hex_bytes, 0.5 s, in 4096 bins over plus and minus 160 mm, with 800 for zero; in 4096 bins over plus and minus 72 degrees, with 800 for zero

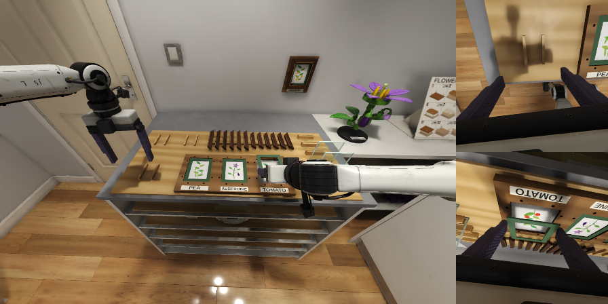R 171 432 360, -2 74 68, -100 -1 -1, 99. L -335 377 374, 1 99 -10, 100 0 6, 115. Base. Head 3 43. Camera 501, 0 68 73, 100 0 0

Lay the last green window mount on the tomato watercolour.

89B80E8588008048464C88008008008008008001A0800800800800800
